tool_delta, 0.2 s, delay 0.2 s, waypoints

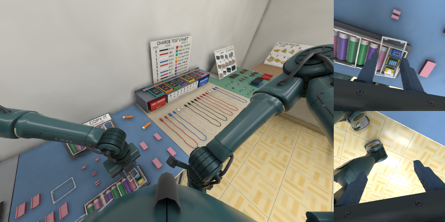R 89 476 118, -1 100 1, 22 -1 98, 86. L -156 483 184, -1 100 1, 70 0 72, 41. Base. Head 0 41. Camera 563, 0 66 75, 100 0 0

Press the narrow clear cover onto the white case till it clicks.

R500500500500500499500 L470519526500500511498 B500500500 E500500
